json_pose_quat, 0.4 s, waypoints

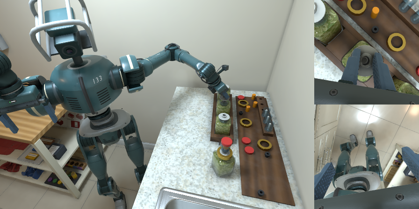R 321 -147 396, 0 0 -100, 0 -100 0, 110. L 173 666 162, 1 56 -83, 100 -1 0, 21. Base. Camera 855 146 761, -77 16 -61, 29 95 -11
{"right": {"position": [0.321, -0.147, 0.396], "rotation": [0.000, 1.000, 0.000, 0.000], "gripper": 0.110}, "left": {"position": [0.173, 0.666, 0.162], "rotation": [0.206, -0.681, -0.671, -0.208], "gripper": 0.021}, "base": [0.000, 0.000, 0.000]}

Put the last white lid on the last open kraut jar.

{"left": {"position": [0.173, 0.666, 0.157], "rotation": [0.207, -0.681, -0.671, -0.207], "gripper": 0.011}}
